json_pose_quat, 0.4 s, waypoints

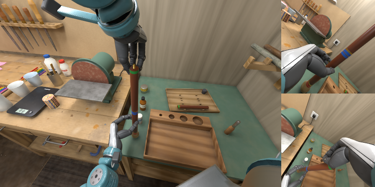R 391 -111 429, 1 2 -100, 65 -76 0, 0, tips 20 42 121, 20 52 126, 4 48 123. L 392 -102 185, 33 -94 -8, -94 -33 0, 19, tips 14 -28 124, 21 -61 126, 5 -63 126. Base. Head -22 44. Camera 133 -31 600, 67 -27 -69, -38 -93 0
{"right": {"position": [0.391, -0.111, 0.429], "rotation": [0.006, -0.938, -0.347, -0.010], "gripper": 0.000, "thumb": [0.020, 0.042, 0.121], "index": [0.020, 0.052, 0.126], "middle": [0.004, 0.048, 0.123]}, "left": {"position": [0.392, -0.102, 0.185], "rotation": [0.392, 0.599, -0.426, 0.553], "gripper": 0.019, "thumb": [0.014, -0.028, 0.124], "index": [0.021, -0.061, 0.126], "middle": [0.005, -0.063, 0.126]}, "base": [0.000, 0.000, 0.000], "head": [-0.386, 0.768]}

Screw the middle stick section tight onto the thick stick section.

{"right": {"gripper": 0.041, "thumb": [0.014, 0.016, 0.124], "index": [0.021, 0.073, 0.125], "middle": [0.004, 0.072, 0.125]}, "left": {"position": [0.394, -0.101, 0.184], "rotation": [0.391, 0.601, -0.425, 0.553], "gripper": 0.004, "thumb": [0.020, -0.068, 0.106], "index": [0.019, -0.032, 0.112], "middle": [0.005, -0.049, 0.119]}}
